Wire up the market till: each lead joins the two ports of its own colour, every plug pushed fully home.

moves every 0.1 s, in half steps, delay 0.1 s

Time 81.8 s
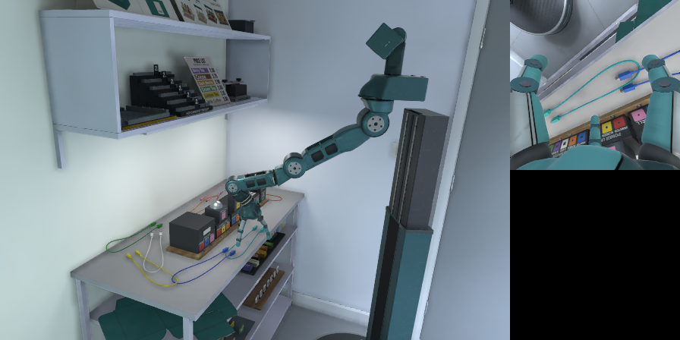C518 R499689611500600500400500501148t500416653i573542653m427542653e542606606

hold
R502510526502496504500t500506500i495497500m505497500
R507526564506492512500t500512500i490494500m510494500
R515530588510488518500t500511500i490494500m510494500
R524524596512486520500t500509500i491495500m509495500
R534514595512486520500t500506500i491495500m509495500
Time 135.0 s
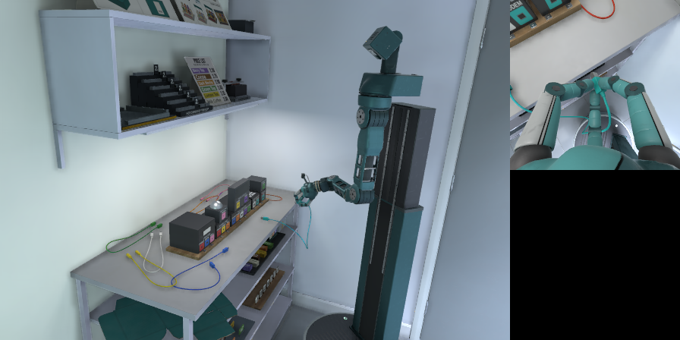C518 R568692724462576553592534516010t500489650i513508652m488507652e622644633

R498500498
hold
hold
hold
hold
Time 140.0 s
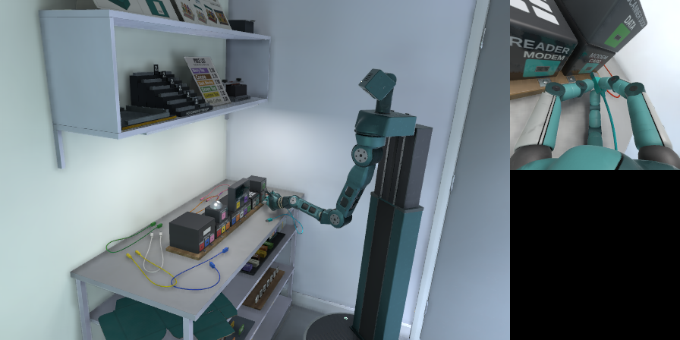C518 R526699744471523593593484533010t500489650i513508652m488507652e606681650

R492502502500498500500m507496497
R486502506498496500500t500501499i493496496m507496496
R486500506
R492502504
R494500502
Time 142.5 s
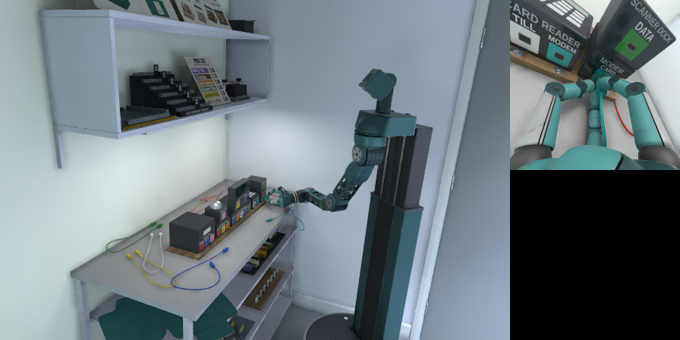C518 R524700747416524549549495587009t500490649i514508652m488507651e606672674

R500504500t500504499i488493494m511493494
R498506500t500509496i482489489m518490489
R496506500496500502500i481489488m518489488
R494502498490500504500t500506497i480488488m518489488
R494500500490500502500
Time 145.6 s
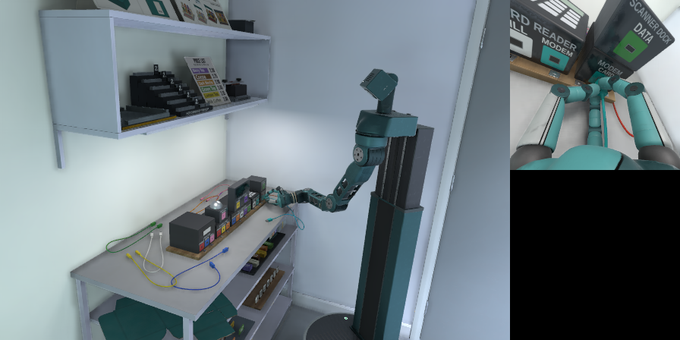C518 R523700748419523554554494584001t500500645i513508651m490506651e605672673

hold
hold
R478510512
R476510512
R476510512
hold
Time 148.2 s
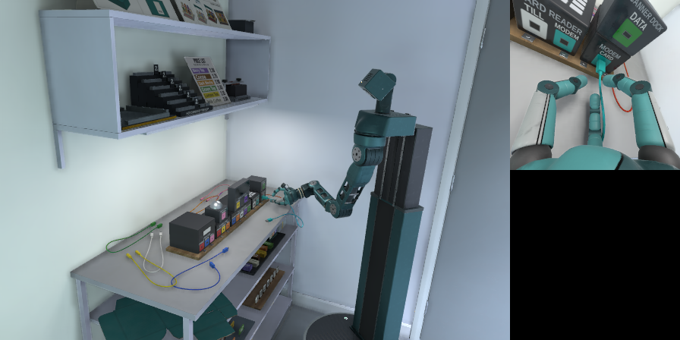C518 R535697742424539552553493584029t500477653i520511652m480511652e610677666

R534464485508500514500
R510486496
hold
hold
hold
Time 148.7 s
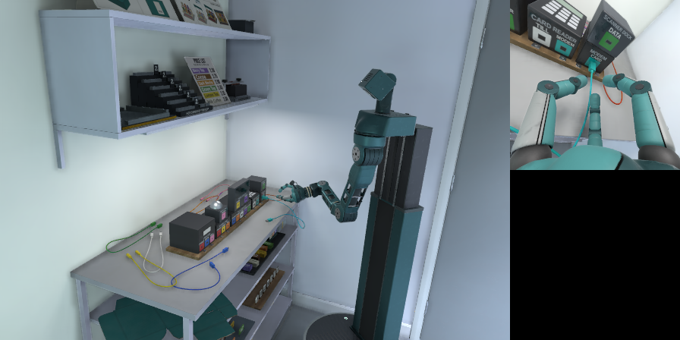C518 R542690739421530553554494584028t500477653i520511652m481511653e615679660

hold
hold
hold
R498494500
R500480500e500482500
R500462500e500464500
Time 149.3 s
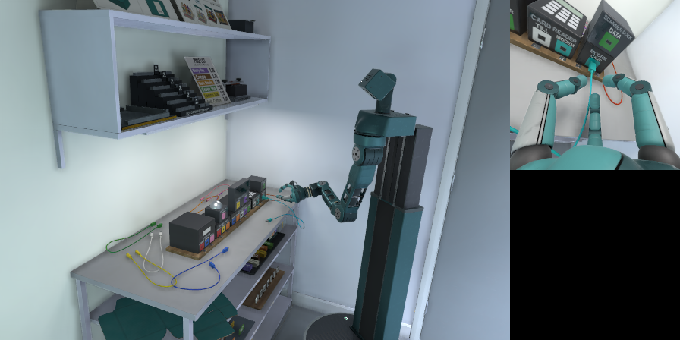C518 R542690739421530553554494584028t500477653i520511652m481511653e615679660

R500450500e500456502
R500452500e500458502
R500458500e500460500
R500462500e500460500
R500462500e500460500
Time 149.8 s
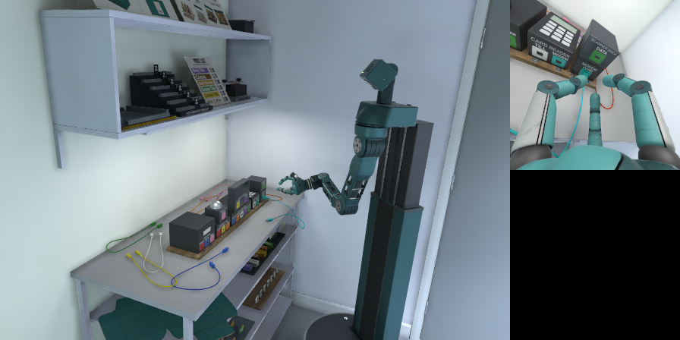C518 R542678739421530553554494584028t500477653i520511652m481511653e615669660

R500466498e500460500
R500476498e500462498
R500490500
hold
hold
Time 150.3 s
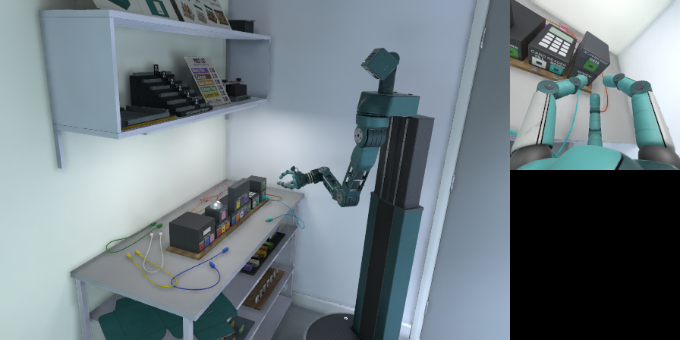C518 R542670739421530553554494584028t500477653i520511652m481511653e615659660

hold
hold
R501516458500488496500
R501536416498476492500
R500542398498470492500
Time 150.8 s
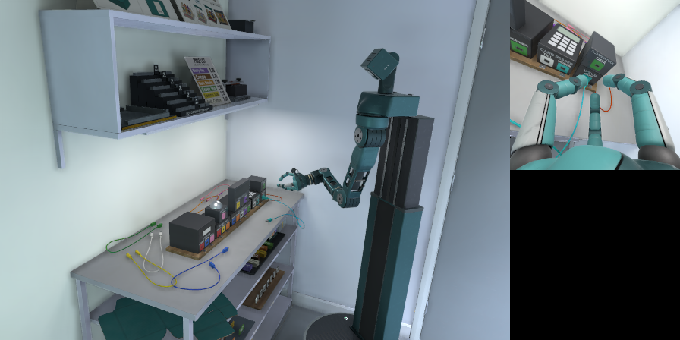C518 R542673733418532548548493587028t500477653i520511652m481511653e615660658

R500540400498470492500
R502540402498470490500
R502540402498470490500
R502540402498472492500
R502540402498472492500
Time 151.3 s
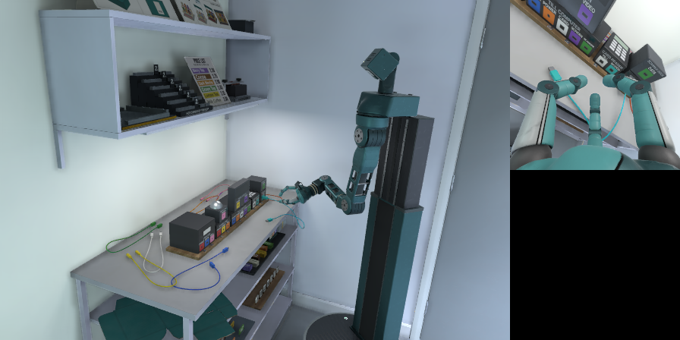C518 R542685704411540524522491597028t500477653i520511652m481511653e618663647

R502538402498470490500
R504538402498470490500
R506538402498472492500
R508538402498472492500
R510536400500470490500
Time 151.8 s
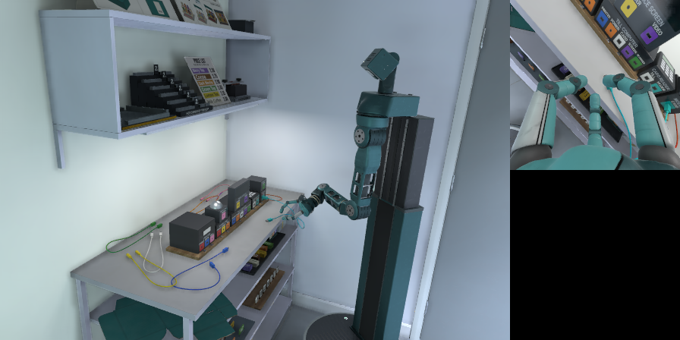C518 R543696676412547499495492600028t500477653i520511652m481511653e621664636

R512536400500470490500
R514536402500470492500
R516534402500470492500
R520532402500470492500
R522532402500468492500
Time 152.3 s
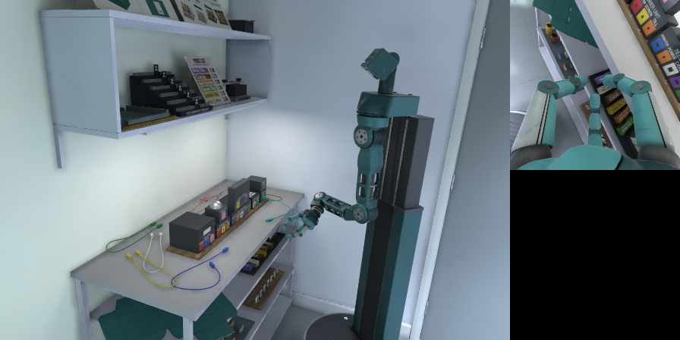C518 R547706648420555476466493594028t500477653i520511652m481511653e627664628

R528530402498468492500
R532528404498466494500
R538526407500464494500
R541526409500462492500
R543522413498462494500
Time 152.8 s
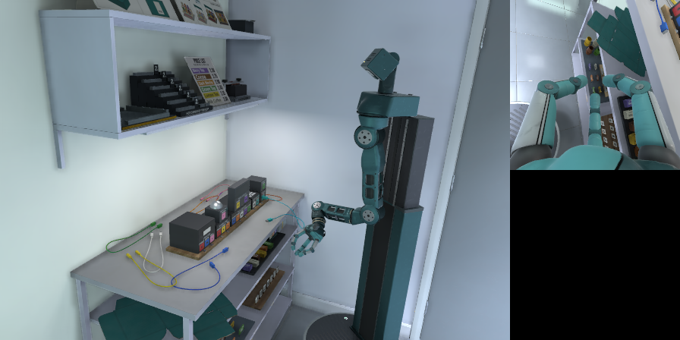C518 R557715618438560450435496576028t500477653i520511652m481511653e635663625

R547520419498462494500
R551518423498462494500
R551514427498462496500
R553512431498462496500
R555510437498462496500
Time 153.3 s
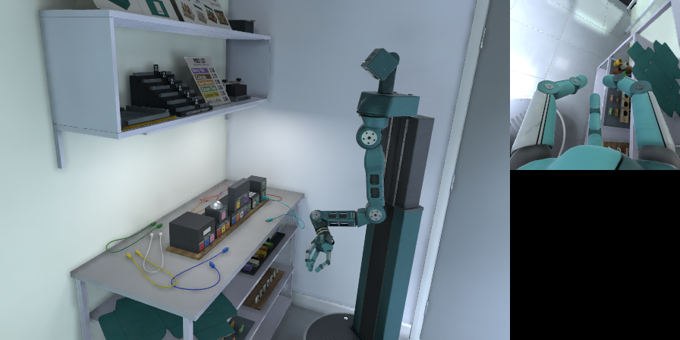C518 R571719598460562433414500551028t500477653i520511652m481511653e639662628

R555508441496462496500
R557506443496462498500
R559506447496462498500
R559504451496462498500
R559500453496462498500
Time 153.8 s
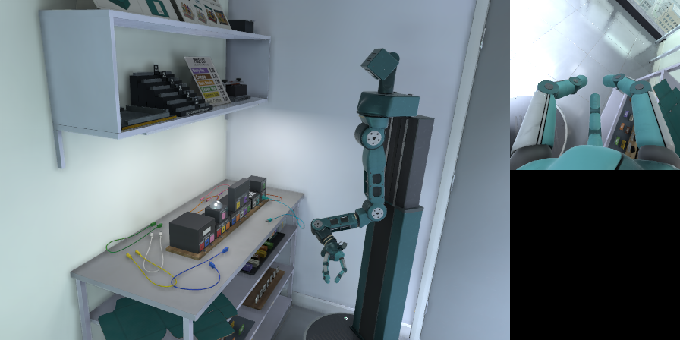C518 R588721582488561421402503518028t500477653i520511652m481511653e639663634

R561500455496462498500
R563498457496462498500
R563498459496462498500
R565496461496462500500
R567494461494464500500
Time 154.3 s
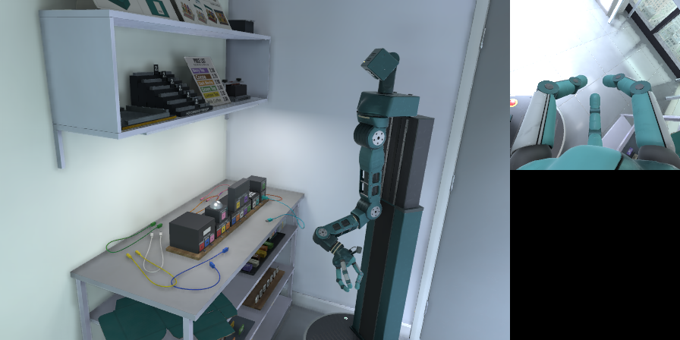C518 R608721569520558421403504478028t500477653i520511652m481511653e633663639

R569494461494464500500
R569494463494462502500
R571492463494462504500
R573490463494462504500
R577488463494462504500
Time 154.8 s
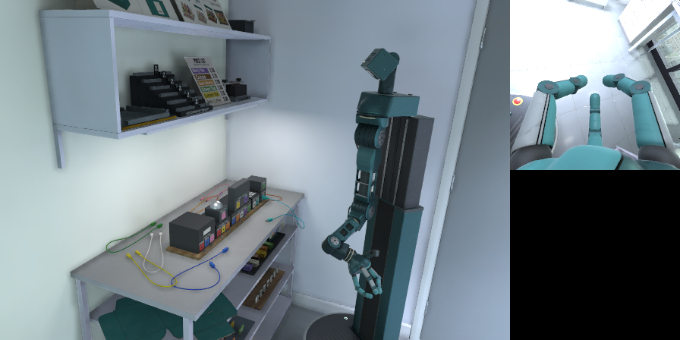C518 R626719559543555429414500448028t500477653i520511652m481511653e627664638

R579488463494464504500
R583486463494464504500
R585484463492464506500
R587482465490464508500
R589480465490464508500
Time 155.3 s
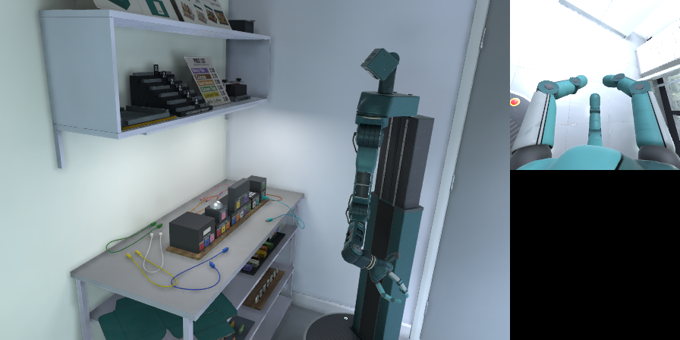C518 R650715550563554444437492423028t500477653i520511652m481511653e622664630

R593478465492464508500
R597478468492464510500
R599476470490466512500
R599472470488466512500
R600472472488468512500
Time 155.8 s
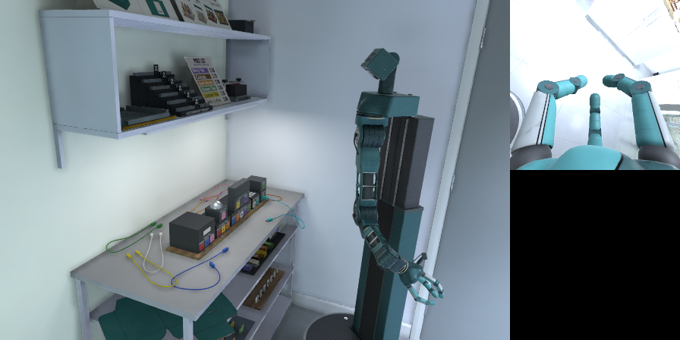C518 R677709542573557462468480408028t500477653i520511652m481511653e623662614

R600470476488468512500
R600470478488470512500
R602468478488470512500
R602466480486470514500
R594468484488474514500
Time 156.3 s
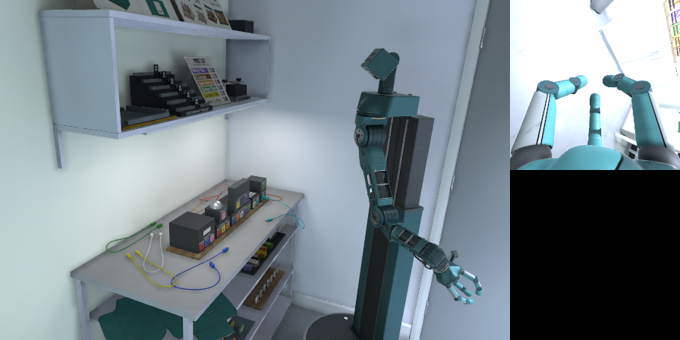C518 R708700535575563478502465406028t500477653i520511652m481511653e640652592

R558480491492484508500
hold
hold
hold
hold
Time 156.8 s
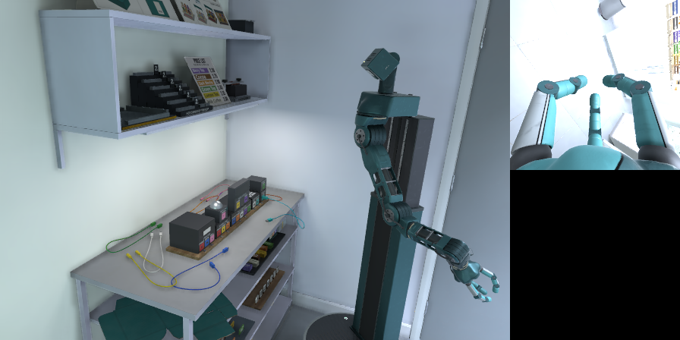C518 R715698534574564481510462408028t500477653i520511652m481511653e645647587

hold
R502500500 B500500499
B500500496
B500500491
B500500485
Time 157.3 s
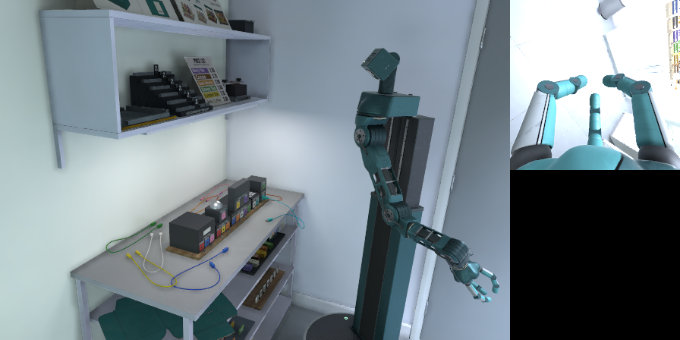C518 R715698533574564481509462408028t500477653i520511652m481511653e645647588

B500500480
B500500476
R498500500 B500500472
B500500467
B500500462
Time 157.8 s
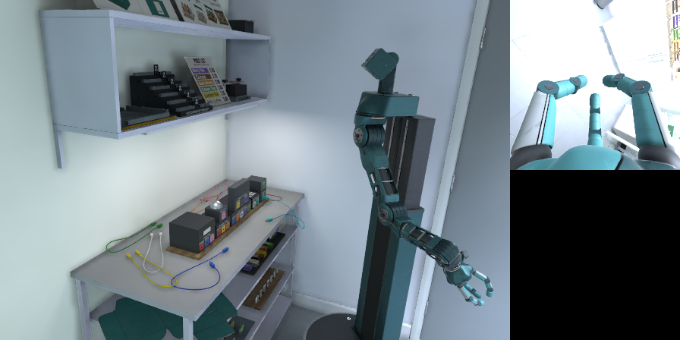C518 R705698527572564474501462408028t500477653i520511652m481511653e641647587

B500500458
B500500454
R500500498 B500500451
B500500447
B500500443
